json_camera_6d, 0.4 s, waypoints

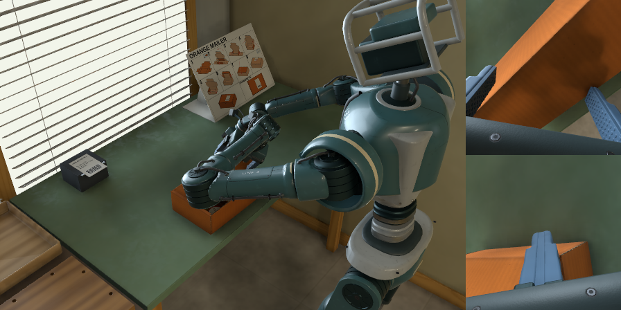R -43 1 1815, -62 67 40, 54 0 84, 0. L 2 15 1582, -44 43 79, 87 43 25, 102. Base. Camera 1165, 0 -80 -60
{"right": {"position": [-0.043, 0.001, 1.815], "rotation": [-0.567, -0.740, 0.363, 0.542, -0.003, 0.840], "gripper": 0.000}, "left": {"position": [0.002, 0.015, 1.582], "rotation": [0.234, -0.796, 0.559, 0.868, 0.430, 0.248], "gripper": 0.102}, "base": [0.000, 0.000, 0.000]}

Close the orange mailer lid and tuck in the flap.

{"right": {"position": [-0.043, 0.006, 1.814], "rotation": [-0.571, -0.734, 0.368, 0.543, -0.001, 0.840], "gripper": 0.000}, "left": {"position": [-0.007, 0.034, 1.610], "rotation": [0.198, -0.751, 0.630, 0.924, 0.357, 0.136], "gripper": 0.088}, "base": [0.000, 0.000, 0.000]}
